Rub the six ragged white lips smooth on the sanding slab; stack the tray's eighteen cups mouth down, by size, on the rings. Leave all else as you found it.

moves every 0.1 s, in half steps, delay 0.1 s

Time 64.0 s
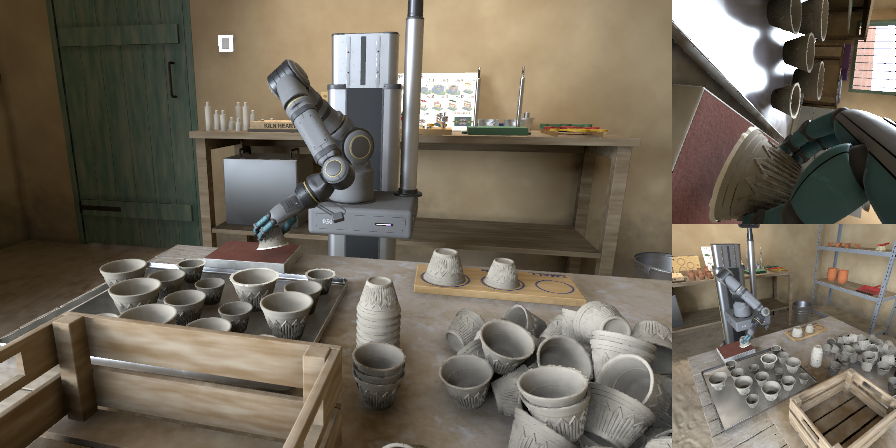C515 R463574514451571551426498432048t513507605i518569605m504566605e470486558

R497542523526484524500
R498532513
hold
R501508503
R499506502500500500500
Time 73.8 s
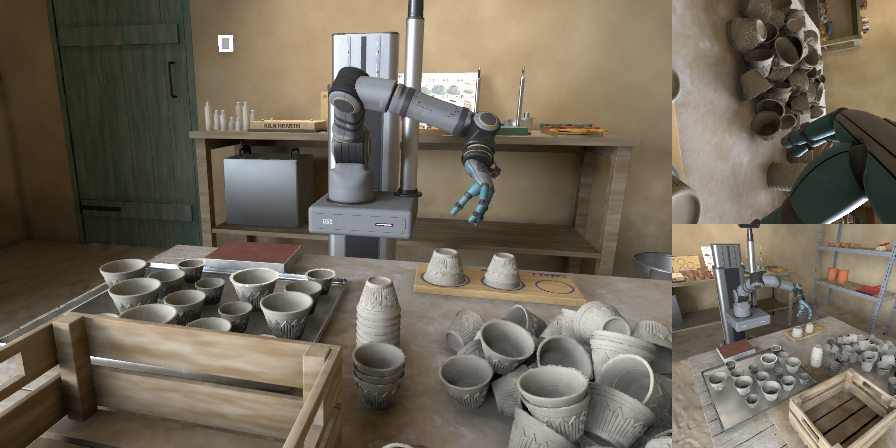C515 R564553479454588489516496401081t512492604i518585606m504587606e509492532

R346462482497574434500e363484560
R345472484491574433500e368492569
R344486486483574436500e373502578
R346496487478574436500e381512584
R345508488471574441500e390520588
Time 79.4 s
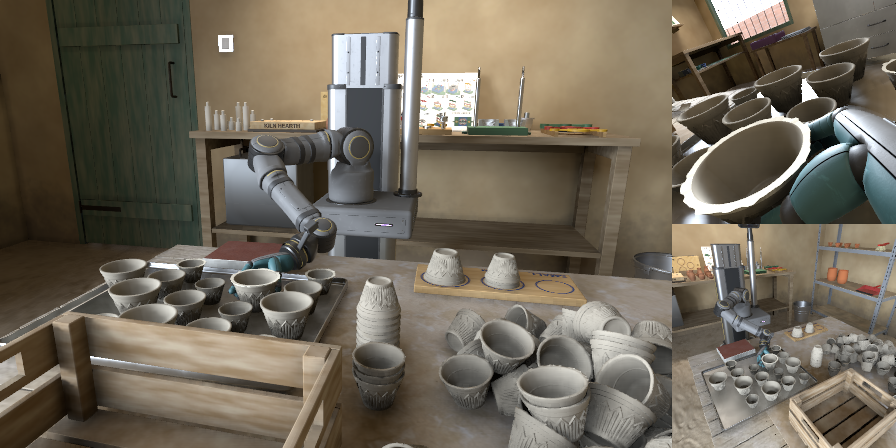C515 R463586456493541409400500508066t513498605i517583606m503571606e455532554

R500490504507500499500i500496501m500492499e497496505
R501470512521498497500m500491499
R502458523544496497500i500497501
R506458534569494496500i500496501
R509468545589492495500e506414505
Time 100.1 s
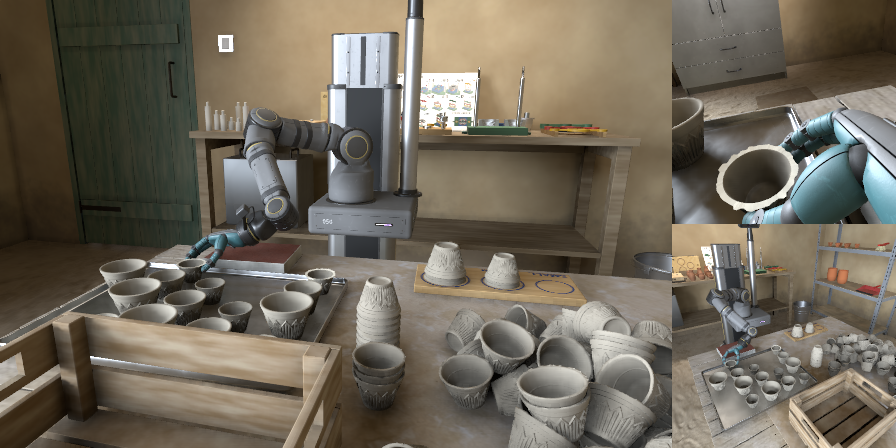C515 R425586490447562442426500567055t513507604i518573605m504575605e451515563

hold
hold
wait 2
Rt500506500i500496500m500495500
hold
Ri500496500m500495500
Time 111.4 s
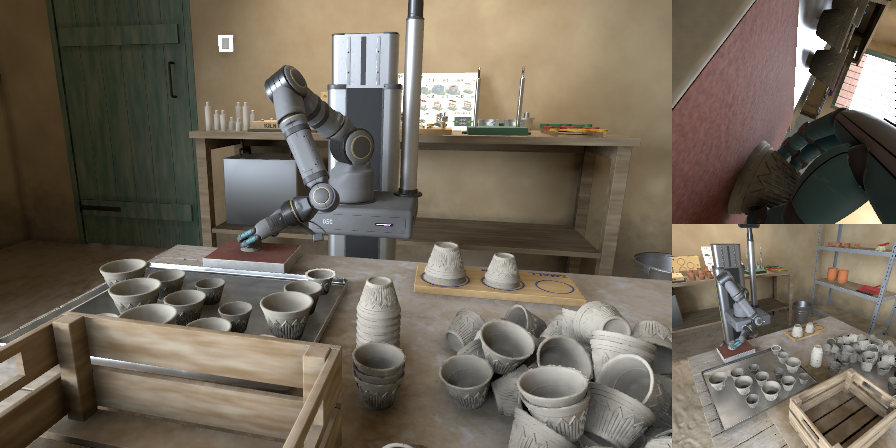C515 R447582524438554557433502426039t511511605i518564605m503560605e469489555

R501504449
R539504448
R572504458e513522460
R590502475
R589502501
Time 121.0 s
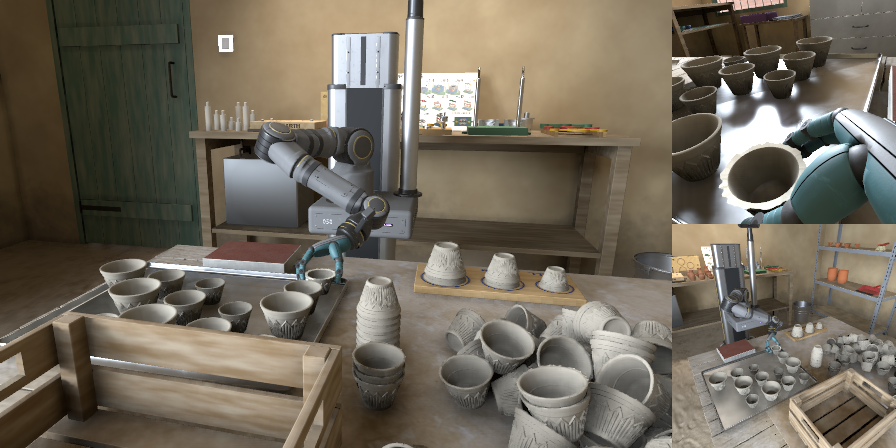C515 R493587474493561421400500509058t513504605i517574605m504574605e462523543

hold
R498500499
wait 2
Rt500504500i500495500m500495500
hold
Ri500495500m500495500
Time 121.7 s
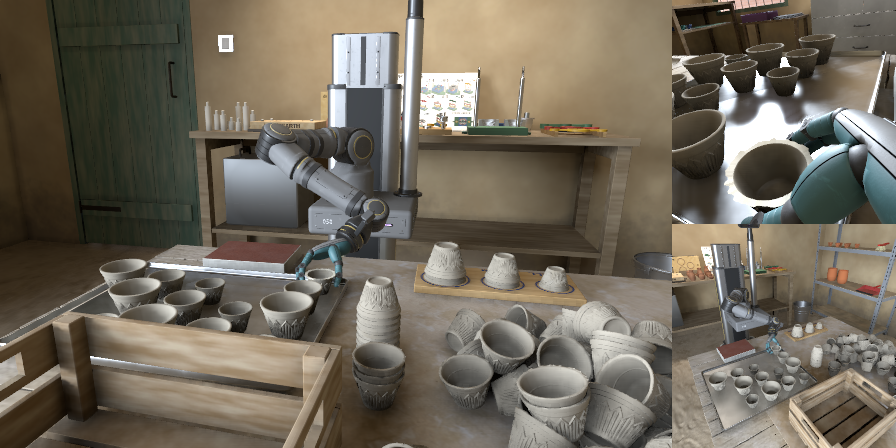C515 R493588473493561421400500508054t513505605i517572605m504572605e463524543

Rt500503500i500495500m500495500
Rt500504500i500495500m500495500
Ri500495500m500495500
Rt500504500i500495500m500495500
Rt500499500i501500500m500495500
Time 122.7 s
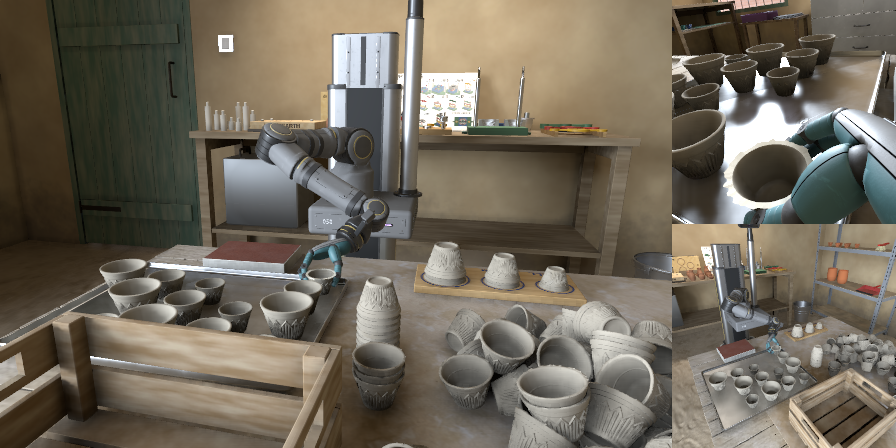C515 R493588473493561421400500508041t513510605i518564605m503562605e463524543

R487474500519486498500t501515498i500489498m500494499e478470531
R470464501538474501500e467446553
R457468501559460502500e465430567
R448478501574448508500e474420567
R444486501581440513500e486428556
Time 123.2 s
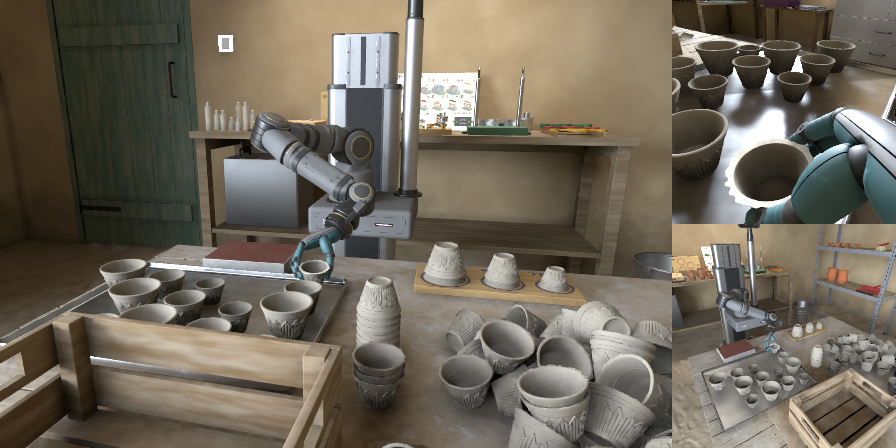C515 R489584473503577437400499494039t513511604i518563605m503561605e459517549

R442492500582438518500e502438532
R442494500583438525500e511456510
R445496499580438533500
R448500501576438540500
R453506501570440543500
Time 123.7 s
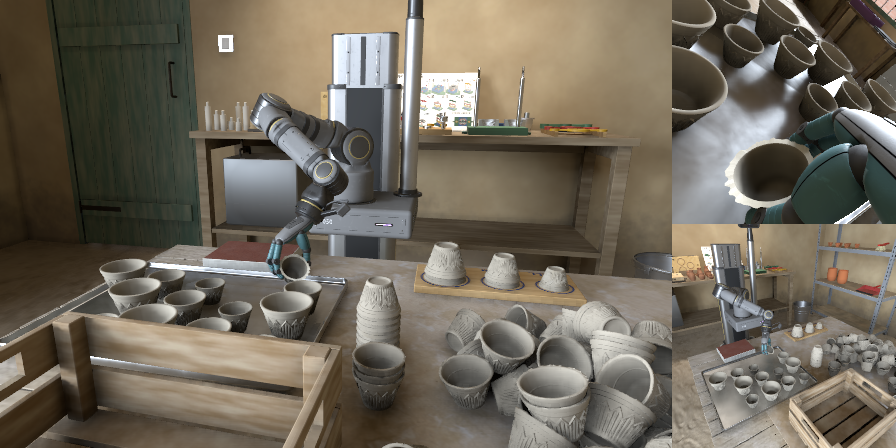C515 R479583475506599485410499457039t513511604i518563605m503561605e458506555

R459510502559448543500
R468516502545458536500
R477522502529472528500
R486520502518482518500
R495514502
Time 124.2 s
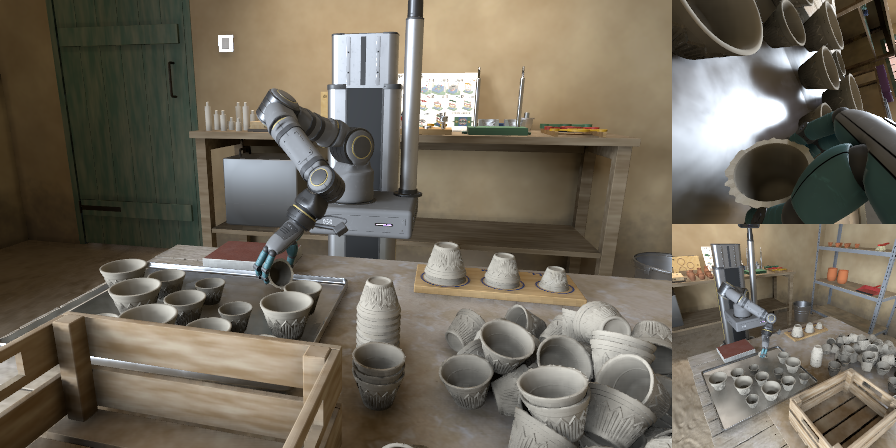C515 R470586476477595522431500428039t513511604i518563605m503561605e464503548

hold
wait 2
Rt500511499i499492499m500496499
Rt500504500i500497500m500499500
Rt500499500i500501500m500501500
R500500500497500496500t500499500i500501500m500501500
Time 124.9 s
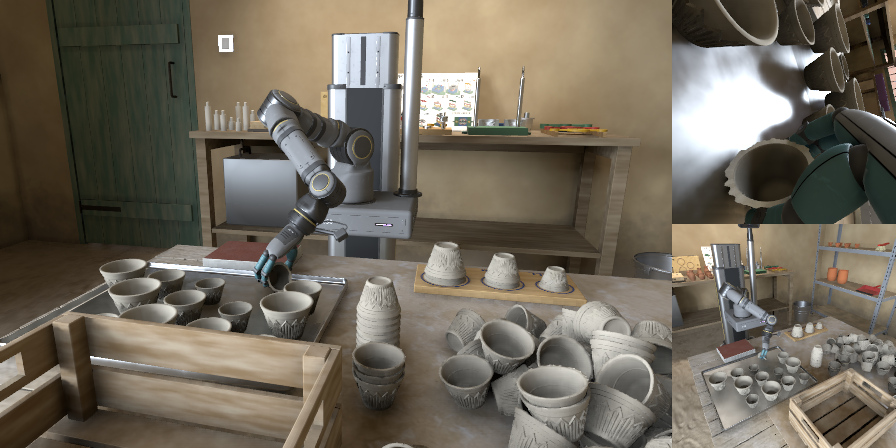C515 R469587477474593524433500426040t513510605i518564605m503561605e465504547

R497498501486500484500t500499500i500502500m500502500e477500529
R496496504472500471500t500498500i500502500m500503500
R492496507455500451500t500495500i500507500m500507500
R490498511442500436500t500494500i500507500m500509500e427516625
R489500513433500427500t500497500e423542647
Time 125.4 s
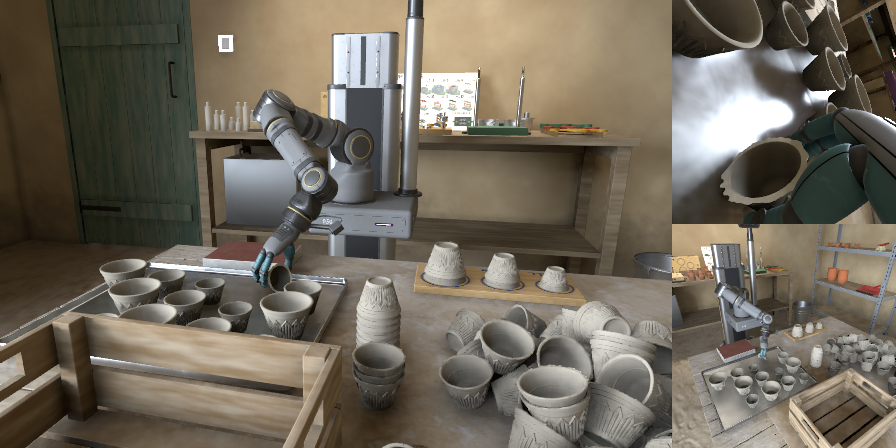C515 R469587477486598513433500426047t512507605i518568606m503566606e460504554

R491500513429500423500t500501500e429572657
R492500512427500422500e443602657
R493502510427500422500e461628646
R494504508436500431500
R496506509446500442500
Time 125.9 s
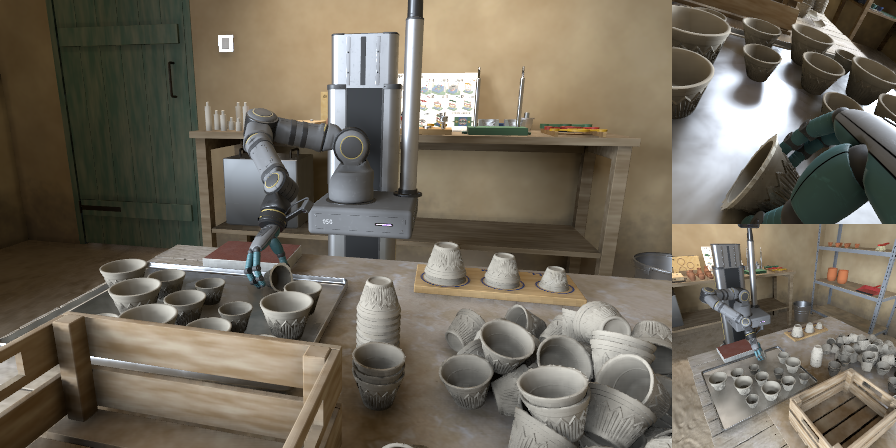C515 R469588477536587467433500426055t513505605i518573605m503573606e447518583

R497504505465500463500
hold
R500502500493500492500
hold
hold
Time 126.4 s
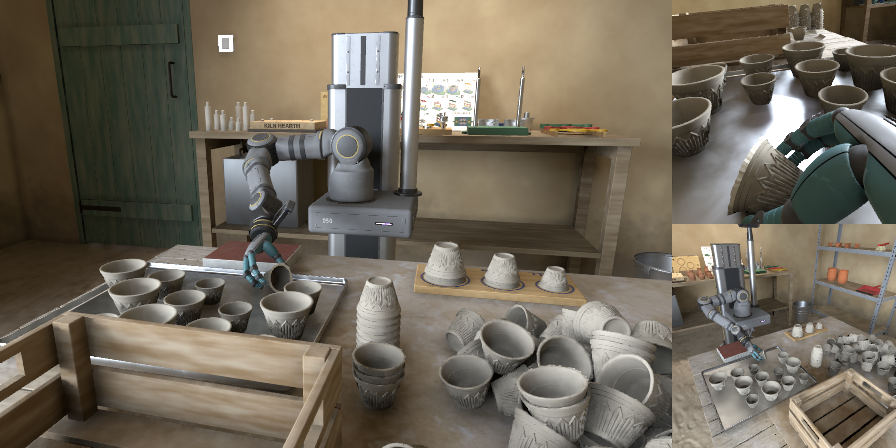C515 R469587478557565449433500426055t513505605i518573605m503573606e446533595

hold
Rt500504500i499495500m500495500
hold
Rt500505500m500495500
Rt500504500i500495500m500495500
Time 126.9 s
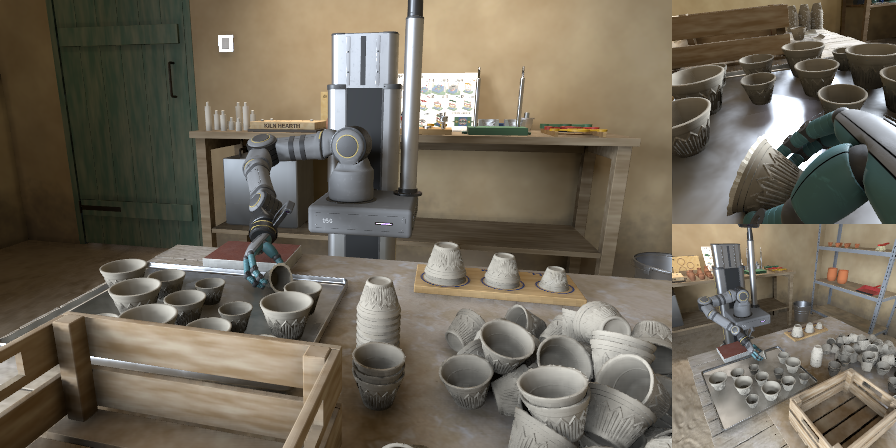C515 R469588478557564448433500426048t513508605i517569605m503569606e446534595

Rt500504500i500495500m500494500
Rt500499500i500498500m500494500
Ri500501500m500494500
Rm500494500
Rt500506499i500496499m500499499
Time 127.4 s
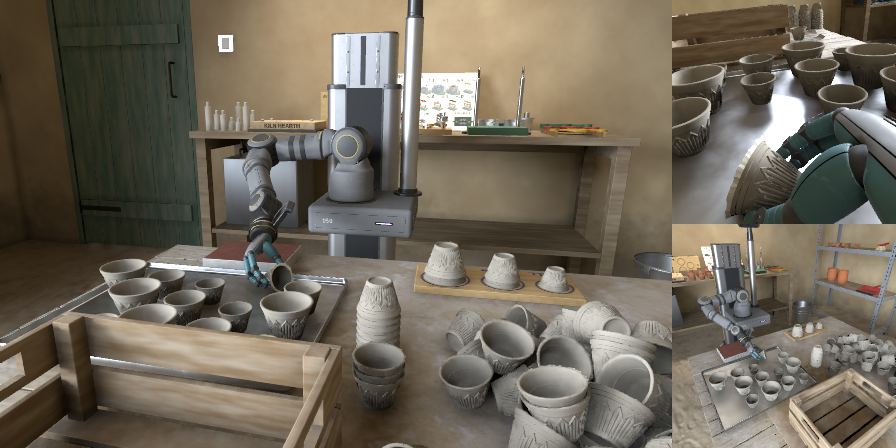C515 R469588478557564448433500426043t513508605i517567606m503561606e446533595

Rt501513499i500493499m500499499
Rt501517498i500490499m500498498
Rt501515498i500492499m500496498
R497488501504500504500i500490498m500494498
R495468502513502515500
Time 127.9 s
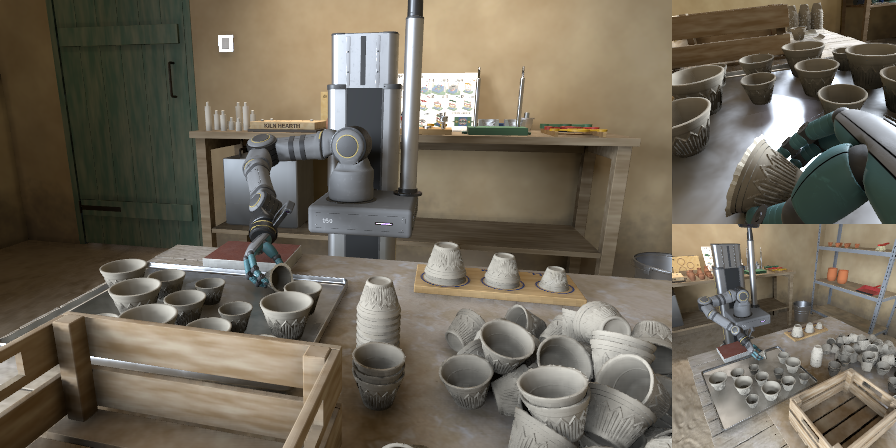C515 R469588478557564448433500426039t513512604i518565605m503562605e446533595

R491450505527504531500e499396475
R489446508543504548500e510356447
R487452513554504562500
R488460516563502571500
R488466525566502575500e564354402
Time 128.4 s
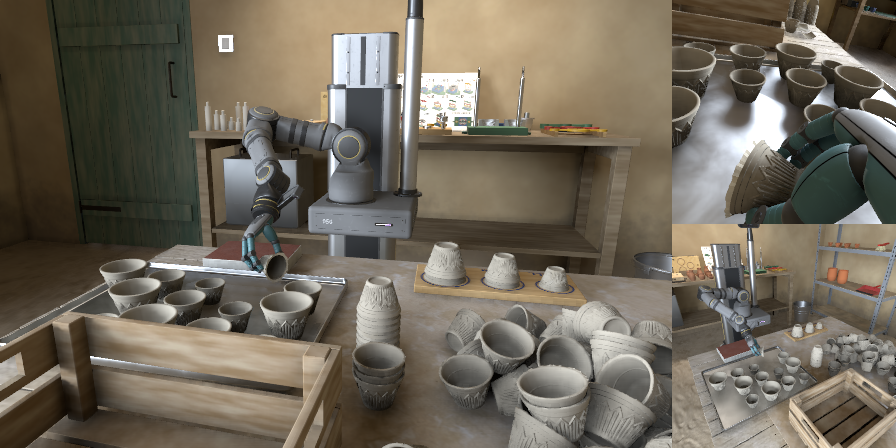C515 R466580480535587465431499427039t513511604i518564605m503561605e447514589

R489470535569502577500e572382404
R491474549570502575500e572412413
R495478564570502575500e569432418
R500482580569502572500e565450427
R502486595569500572500e560464432
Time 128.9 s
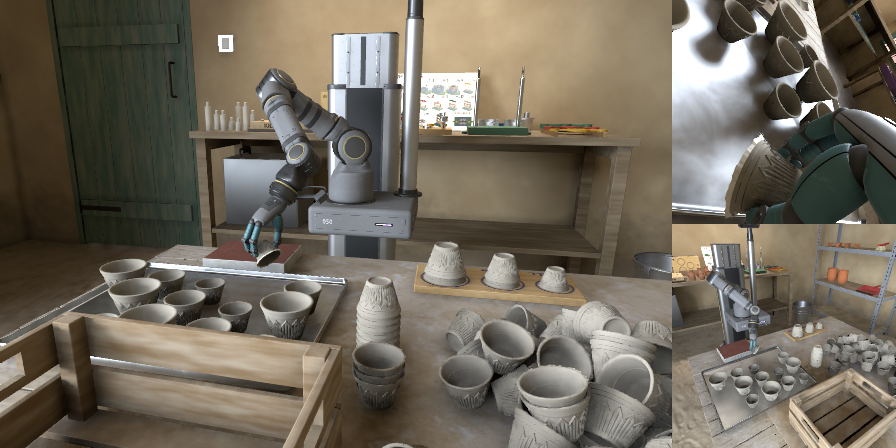C515 R462575490485598510431497427039t513511604i518564605m503561605e460490571

R504494605567500571500e553480433
R502506608567500569500e543500427
R502522599559500561500e529522423
R501540583549500549500e516544423
R500550558534500535500
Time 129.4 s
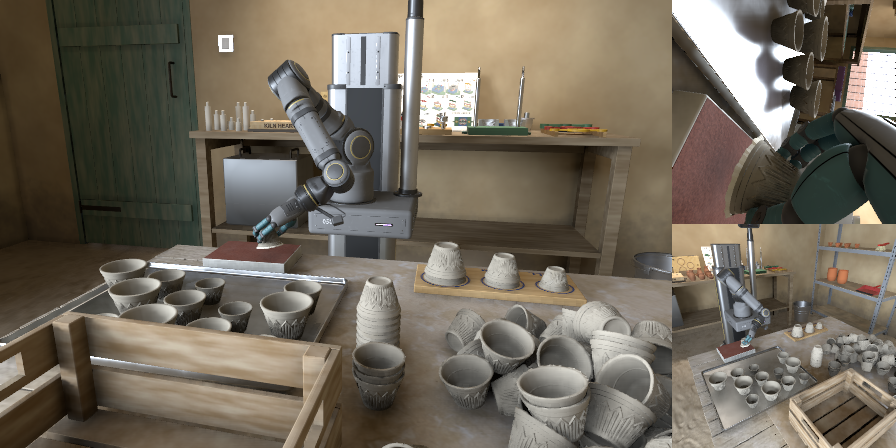C515 R462575511445568548433497426039t513511604i518564605m503561605e471486557

R499550533521500521500
R499538515
hold
hold
hold
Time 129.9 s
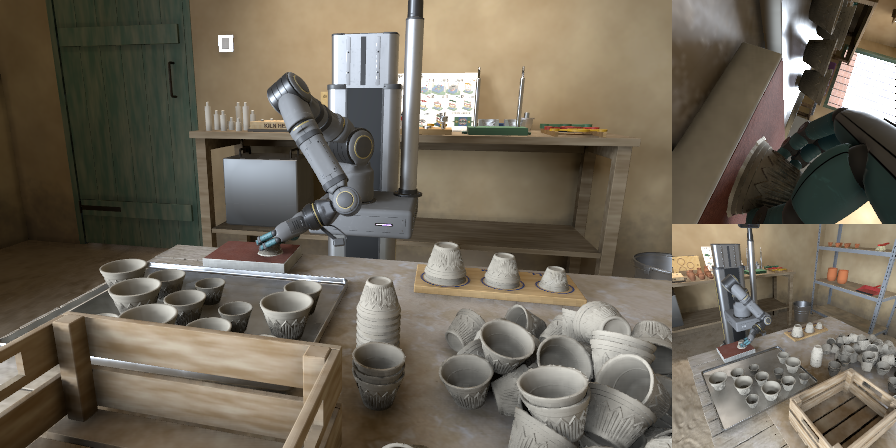C515 R461582517437554555433497426039t512511604i517564605m503561605e471494547

hold
R488504519
R475502537
R447502548
R423504542e478476549
R408504524e476484548
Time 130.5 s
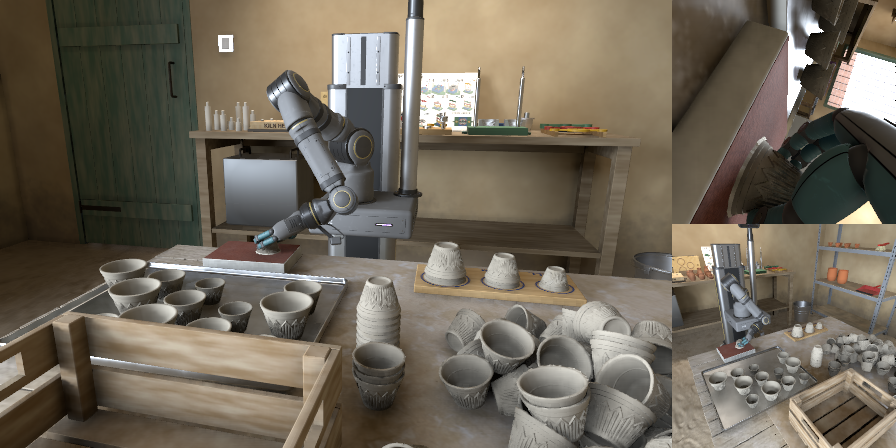C515 R458582521436554555433497426039t512511604i517564605m503560605e471492550

R408504501t502515498i500491499m501496500e477494538
R428504478
R460504460
R501504449
R539504448
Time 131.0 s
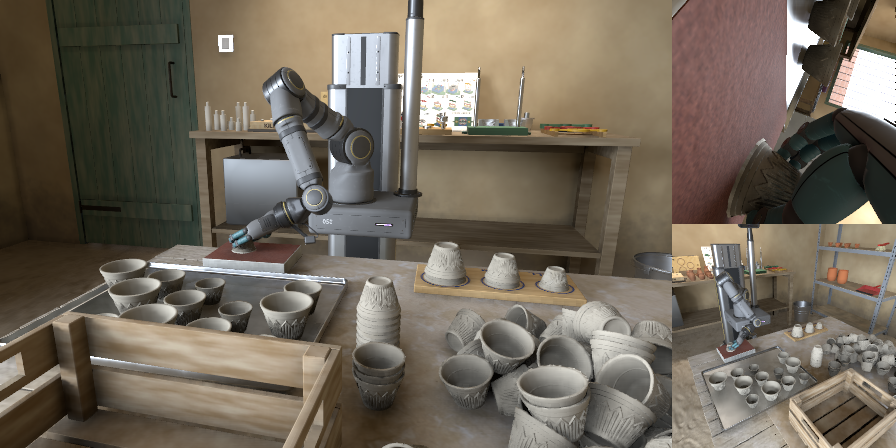C515 R443582521437554556433498426039t512510604i517563605m503560605e467491556

R572504458e514522458
R590504475t503516498i500492499e518520460
R589504501e515514470
R573504523
R539504544
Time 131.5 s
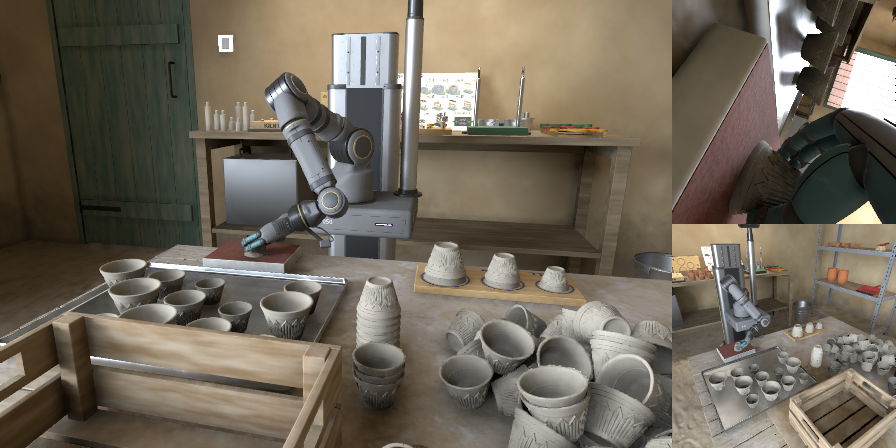C515 R455582515437554555433497426039t512511604i517564605m503561606e470494549

R501504552
R458504553
R427504544e479480548
R411504523e477484547
R408504501e478494536
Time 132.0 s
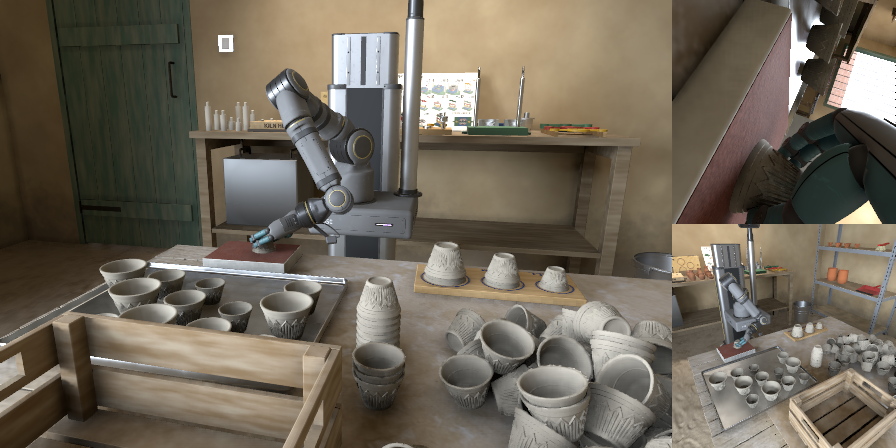C515 R455582523436554555433497426039t512512604i517565605m503561606e470491552

R429504476
R457504461
R500504451
R539506448
R574504458e517524457
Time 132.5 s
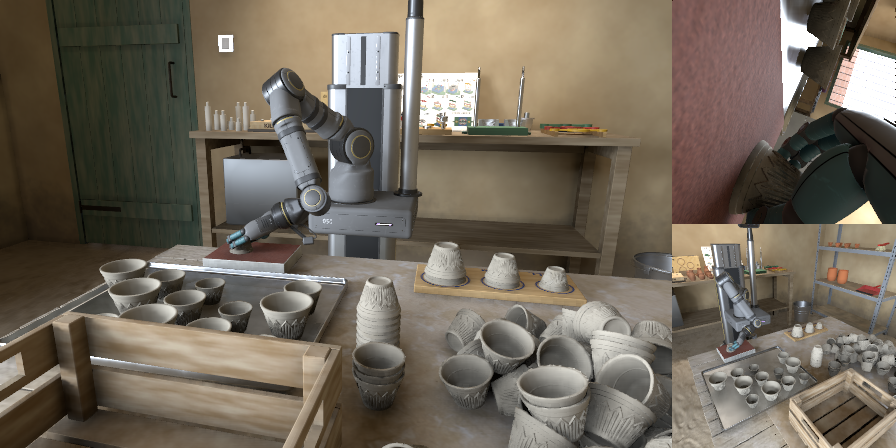C515 R443582519437554556433498426039t512511604i517564605m503561606e467491555

R592504476e519522458
R589504501
R575504519
R548504524
hold
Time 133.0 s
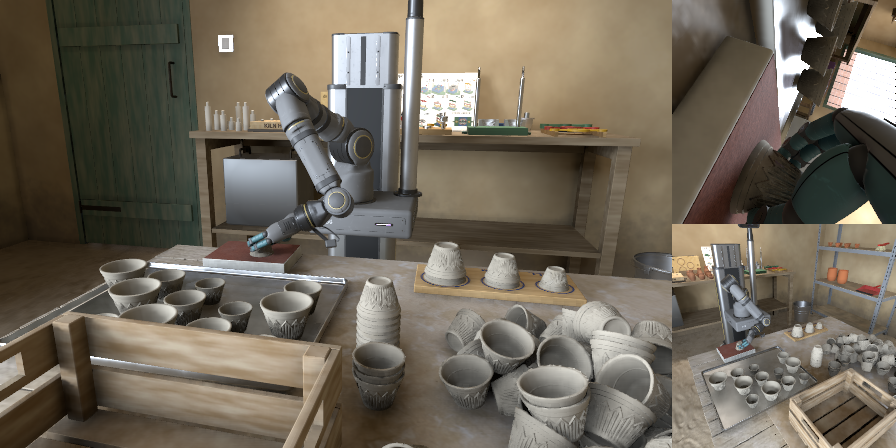C515 R458582516436554555433497426039t512512604i517565605m503561606e471494548

hold
hold
hold
R520488492501494498500
R543470481501486498500
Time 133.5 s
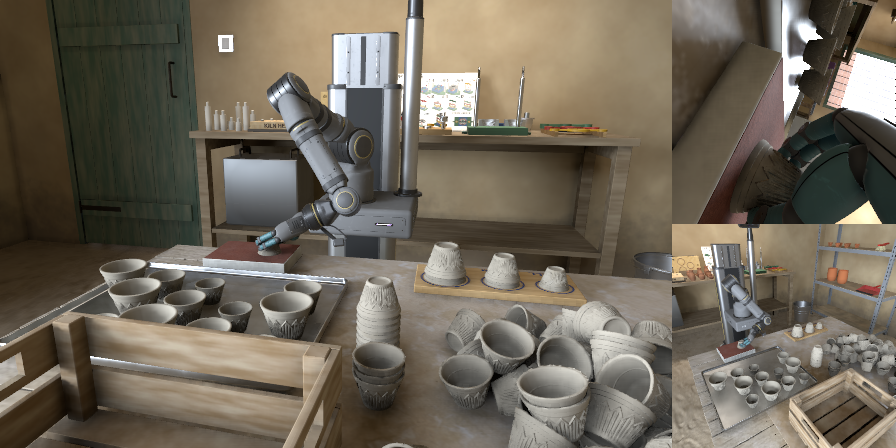C515 R461582517437554555433497426039t512512604i517565605m503562606e471494547

R581452462501472498500
R612446448500462500500e563464480
R638448437500452500500
R650452431500448500500
R655456429500446500500
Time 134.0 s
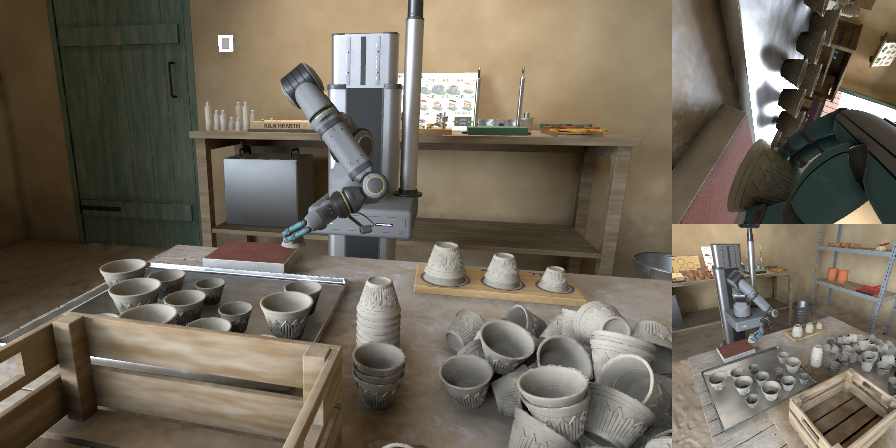C515 R480573508426554540451498413039t513512604i518565605m504561606e480489545

R657460430500444500500e567498464
R659466431500444500500e567506464
R662468435500442500500e566510466
R662474437500442500500e569512469
R664476443498442499500e570514472
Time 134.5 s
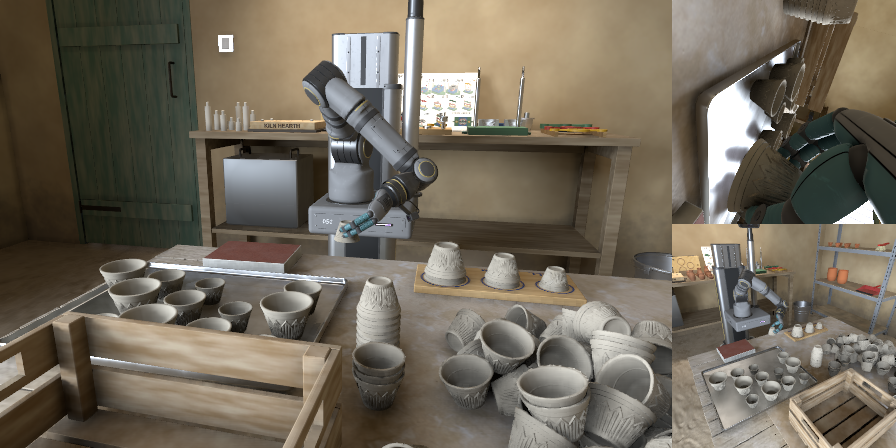C515 R511565494416554509488498401039t513512604i518565605m504561606e494488537

R666480448498442499500e569516474
R668484453498442499500e569516478
R669488461500440500500i500490498m500494498e570520481
R669492465500440500500e569522483
R671496470498440499500e568526484
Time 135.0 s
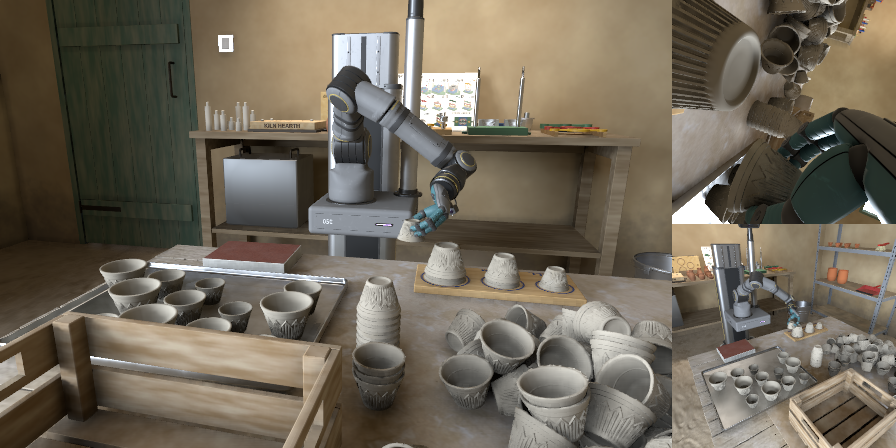C515 R542562484418554479524497403039t513512604i518565605m504561606e508491532

R671500475498440499500e567528486
R671506479498440499500e568532489
R669510483501440498500e566534492
R670516486501440498500e565538494
R667520487501440498500e564544496
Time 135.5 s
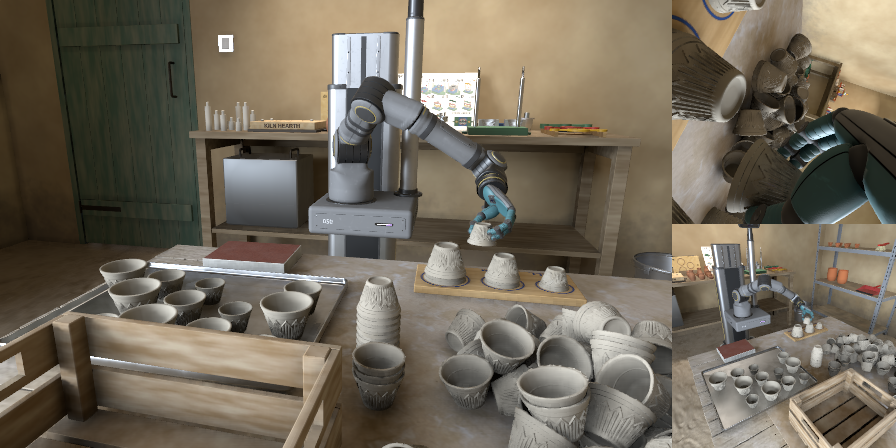C515 R580563477436554445563497423039t514511604i518564605m504561605e522497530

R660528488500442500500e564550496
R647536488500448500500e561554499
R614546490500458500500
R581550493500470500500
R545540495
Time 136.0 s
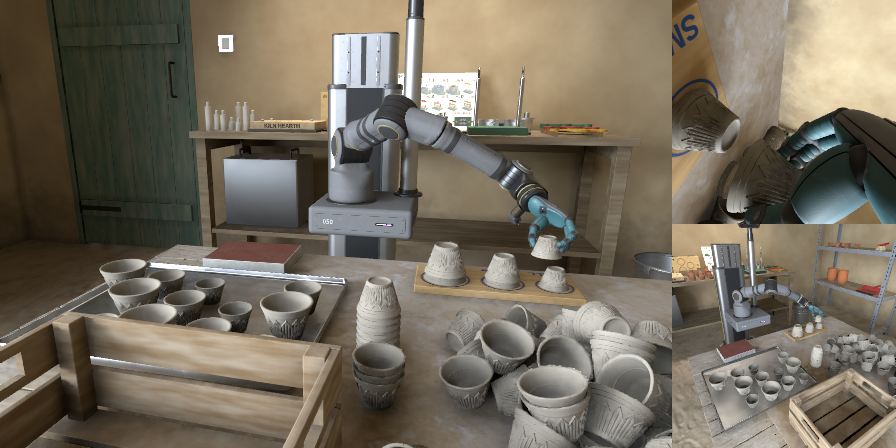C515 R611569475458554427586498449039t514511604i518564605m504561605e536507529

Rt500515498
R504510497499496497500
hold
R496500498
hold
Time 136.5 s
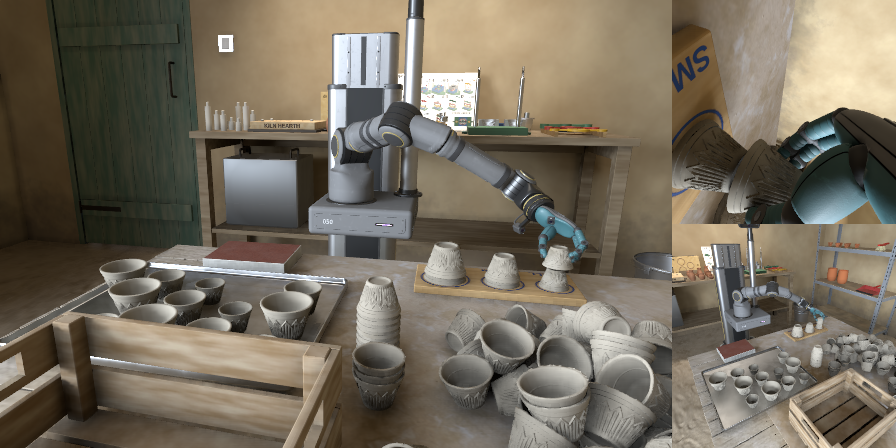C515 R615573474463554424589497454039t513511604i518564605m504561605e539511529

R498512499
R498536499503500499500
R497554501
R497554501
R497540501
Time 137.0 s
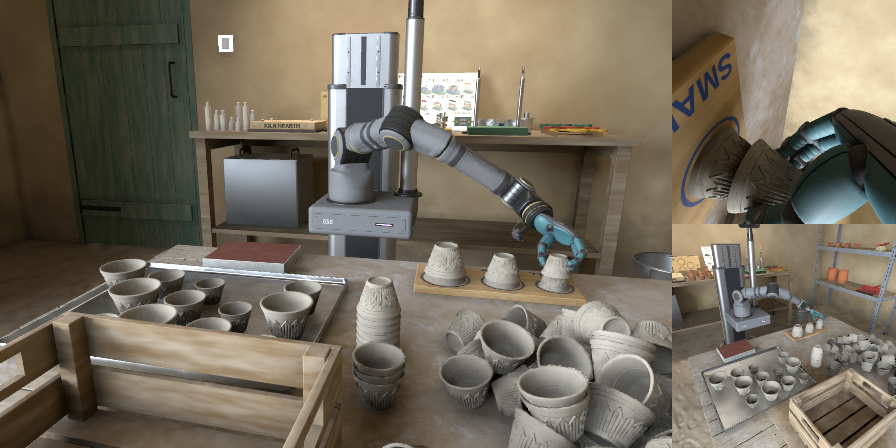C515 R615579474463555425589497454039t513511604i518564605m504561605e539513529

hold
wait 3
Rt501507499i500495499m500497499
R500498500t501500500i501500500m500499500
Rt500499500i500501500m500501500
R499492502t500499500i500502500m500502500
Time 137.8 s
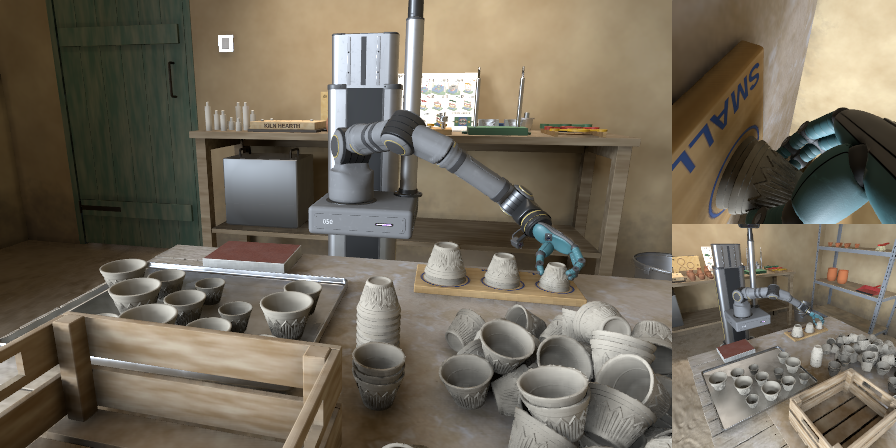C515 R615583474463555425589497454041t512510604i518565605m503561606e540516529

R496472507503504499500t500499500i500502500m500503500e494488499
R490446515506510496500t500498500i500503500m500503500e485472499
R469418523517526488500t500493500i500508500m500512500
R441404529526542479500t501489500i500513501m500516500
R412410528535558470500t501492500i500510500
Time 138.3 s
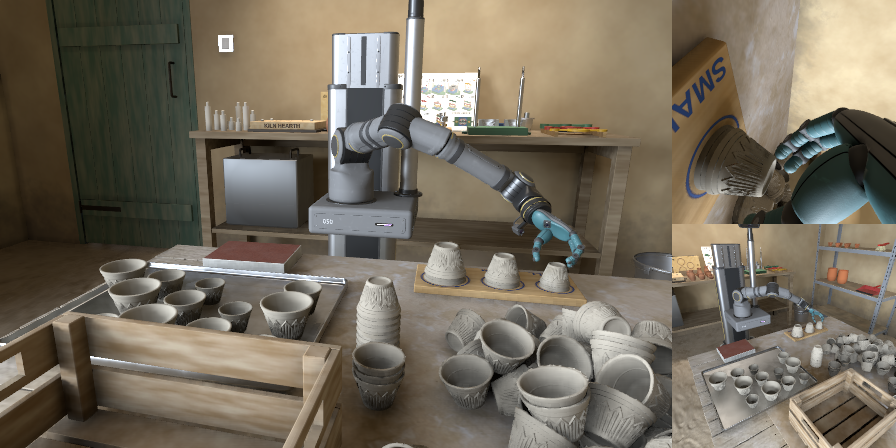C515 R614576477461558429587497450049t512507604i518569605m503567606e538512529

R393424527538568463500e425446494
R379444523538574459500t500499500e412458492
R374458520536578453500e401468493
R369470516532578449500e392472498
R366476514527580446500e380476503
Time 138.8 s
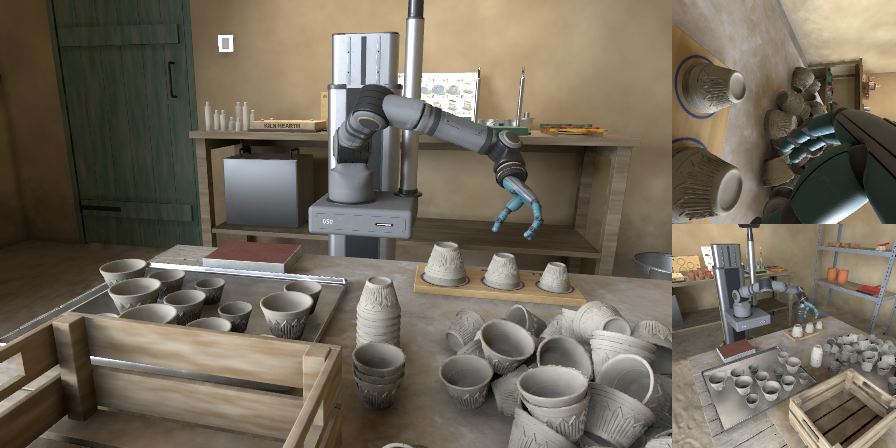C515 R593563483455582465556496417068t513499604i518579605m503580606e523501528

R361484510519580443500e371482512
R360488504513580442500e365488520
R358494499507578441500e362494532
R356498494501578440500e361502543
R356506489493576441500e364508553
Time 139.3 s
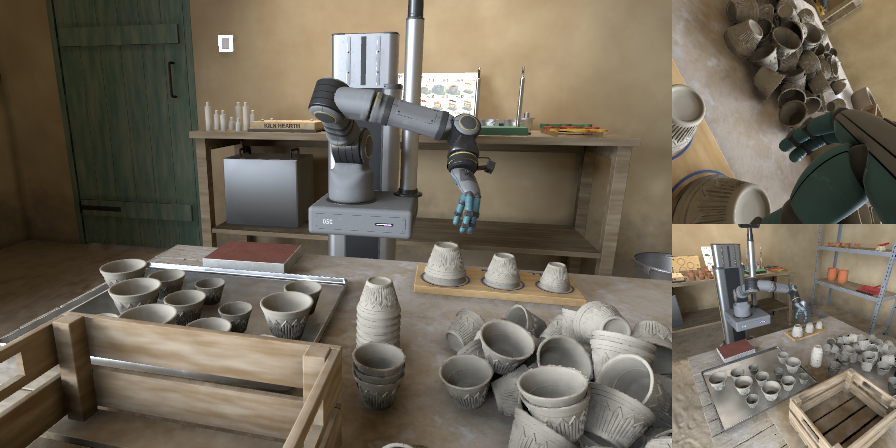C515 R565560485485599497498497400068t513499604i518579605m503580606e497498530

R356510485488576443500e371516563
R358514481481576444500e381522569
R358518477476576448500e393528572
R359524470471574450500e406532572
R358528466467572455500e420538568
